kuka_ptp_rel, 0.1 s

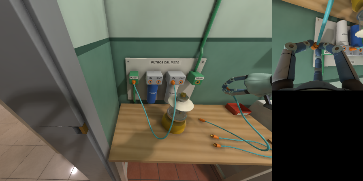R joints 48 0 91 58 65 -144, 512 -236 266, 71 20 -68, 4 95 32, 11, tips 0 -20 145, 5 7 145, -9 8 147. Torso joints 21. Base. Camera 111 213 523, 82 3 -57, 4 -100 0

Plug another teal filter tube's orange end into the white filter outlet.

PTP_REL {A1 -0.75, A2 -1.74, A3 2.93, A4 0.29, A5 -4.71, A6 -5.42}
GRIP(0.0)
